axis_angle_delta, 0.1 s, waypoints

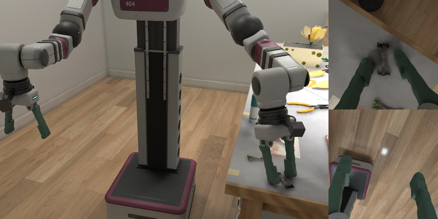R 561 -212 36, 0 0 -100, 0 -100 0, 100. L 574 462 18, 29 25 -93, 65 -76 0, 38. Camera 1183 323 438, -89 -20 -42, -23 97 0

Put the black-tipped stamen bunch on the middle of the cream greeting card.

right position: 0.1 0.1 0.0
left position: 0.0 0.0 -0.2; rotation: -0.63 0.78 -0.03 0.5; gripper: 2.8
